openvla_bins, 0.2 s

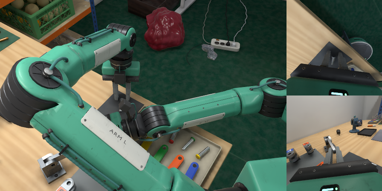R -166 133 790, -95 30 -6, -27 -74 61, 12. L -69 2 942, -1 80 60, 100 5 -4, 26. Camera 740, 0 -64 -77

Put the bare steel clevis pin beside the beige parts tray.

128 128 128 128 128 128 20 126 120 115 126 132 129 70
